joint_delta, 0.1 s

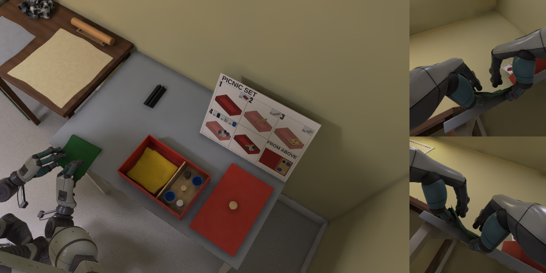R joints 29 51 -93 106 -100 -76 133, 420 -120 24, 87 32 -37, 35 13 93, 32, tips 22 15 153, 29 67 155, 6 69 155. L joints 4 31 -61 104 -115 -52 125, 412 -44 31, 87 -33 -37, -35 12 -93, 13, tips 22 -38 154, 30 -72 155, 6 -71 155. Torso joints 554. Base. Camera 281 -810 1287, 38 23 -90, 54 -84 1

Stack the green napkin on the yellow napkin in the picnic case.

R498498499495498498502495t500500500i500493499m500495500 L500500498495498497504490t500494500i500505500m500506500 B500500500
